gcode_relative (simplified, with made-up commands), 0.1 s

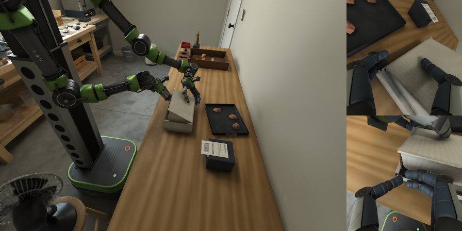R 529 107 900, 64 26 -72, 38 -92 0, 3, tips 0 -11 129, 12 10 130, -12 10 131. L 666 85 902, 36 -74 -57, -63 -64 44, 70, tips 0 44 143, 12 -41 146, -12 -44 146. Base. Camera 651 -719 1476, -9 75 -66, 99 16 5

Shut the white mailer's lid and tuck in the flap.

T1 G91 G1 X-3.9 Y-0.1 Z0.1 A-0.2 B0.1 C0.0 S3.7
T2 G91 G1 X0.0 Y-0.2 Z-2.3 A0.0 B0.0 C0.0 S68.4
